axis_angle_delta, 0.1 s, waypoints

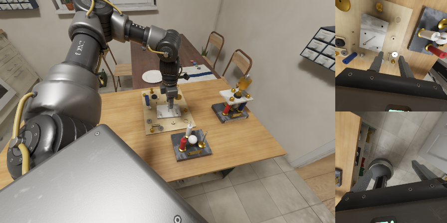R 528 -351 265, 0 0 -100, 0 -100 0, 110. L 478 354 176, 0 -1 -100, -61 -79 1, 42. Base. Head 41 48. Camera 110 52 636, 51 44 -74, 65 -76 0

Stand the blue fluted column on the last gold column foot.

right position: 0.0 -0.1 0.0
left position: 0.4 4.2 -1.2; rotation: 0.66 -0.38 -0.64 0.7
base: 0.0 0.0 0.0
head: -0.3 -0.1
